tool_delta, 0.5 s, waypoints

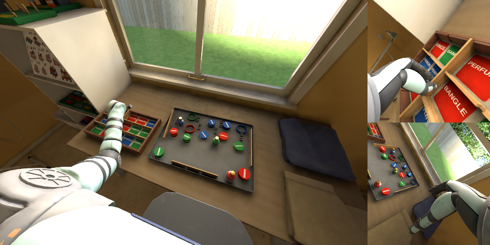R 432 223 60, 0 100 -1, -7 1 100, 81, tips 13 -10 103, 18 89 104, 3 90 105. L -443 615 515, -4 100 1, 91 4 -42, 0, tips 14 -32 104, 18 -45 105, 4 -44 105. Camera 665, -2 77 64, 100 2 0

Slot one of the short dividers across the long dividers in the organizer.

R500500500 L500500506500500500499t500501500i500499500m500499500
